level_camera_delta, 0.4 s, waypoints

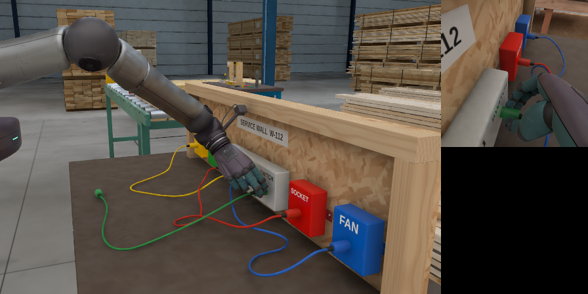R 96 329 930, 51 84 16, 30 0 -95, 12, tips 12 32 124, 24 57 124, 6 61 125, -11 43 56, -22 42 50. Base. Camera 412, 0 23 97, 100 0 0

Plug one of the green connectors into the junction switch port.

R502501501500500500507t500496500i500505500m500505500r500500500l500500500 B500500500
